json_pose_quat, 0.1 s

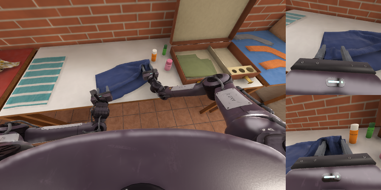R 677 -52 70, 97 25 -3, 25 -97 0, 50. L 475 251 74, 91 23 -34, 25 -97 0, 50. Base. Camera 121 -2 612, 48 -2 -88, -4 -100 0
{"right": {"position": [0.677, -0.052, 0.070], "rotation": [0.087, -0.713, -0.090, -0.690], "gripper": 0.050}, "left": {"position": [0.475, 0.251, 0.074], "rotation": [0.070, -0.813, -0.104, -0.568], "gripper": 0.050}, "base": [0.000, 0.000, 0.000]}

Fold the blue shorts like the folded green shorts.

{"right": {"position": [0.668, -0.054, 0.073], "rotation": [0.086, -0.718, -0.091, -0.685]}, "left": {"position": [0.469, 0.250, 0.075], "rotation": [0.071, -0.813, -0.104, -0.569]}}
